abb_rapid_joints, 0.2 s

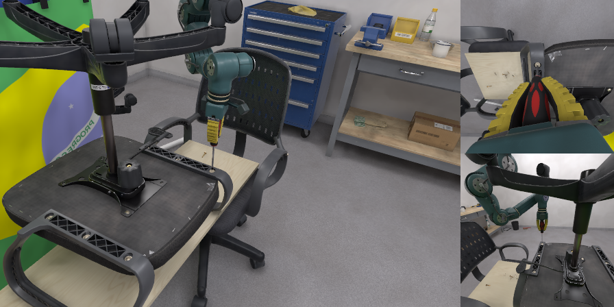R joints 36 -59 66 105 -1 -116 130, 115 -161 892, -6 3 -100, 24 -97 -4, 15. Torso joints 320. Base. Camera 529 -955 1425, -34 76 -55, 89 45 7
MoveAbsJ [35.6,-58.9,66.0,104.9,-0.9,-115.9,130.4], vmax, fine, tool0;
g_MoveTo 14.9;
Set_torso [320.4];
Set_base [0.0,0.0,0.0];

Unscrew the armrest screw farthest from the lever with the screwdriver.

MoveAbsJ [35.4,-58.9,65.5,104.6,-1.0,-115.2,128.5], vmax, fine, tool0;
g_MoveTo 3.9;
Set_base [0.0,-0.1,0.0];
